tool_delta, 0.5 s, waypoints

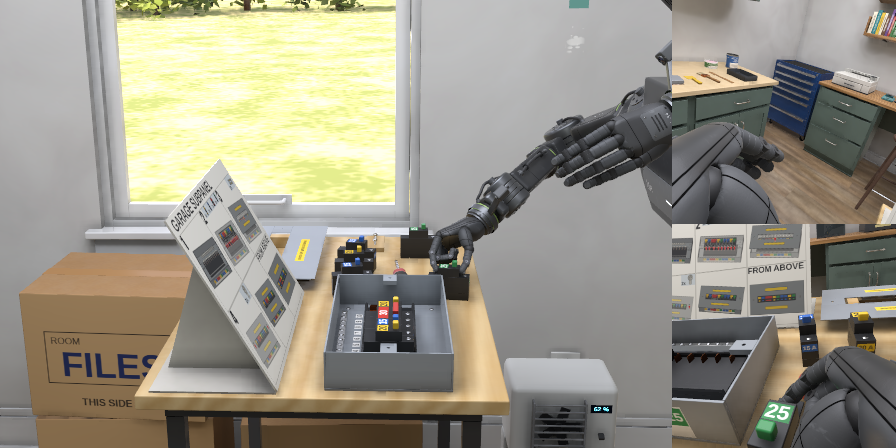R 203 561 1654, -15 67 -73, -98 0 20, 21, tips 13 17 104, 13 63 105, 5 37 58, -8 34 52, -18 33 47. L 289 240 1111, -67 59 45, 59 6 80, 81, tips 13 10 103, 18 -89 104, 3 -89 105, -11 -90 102, -24 -88 86. Base. Camera 619, 0 27 96, 100 1 0

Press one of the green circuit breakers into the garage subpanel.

R548503464500500500486t501521495i502479495m500500497r500500498l501501498 L500500500500500500500 B500501500
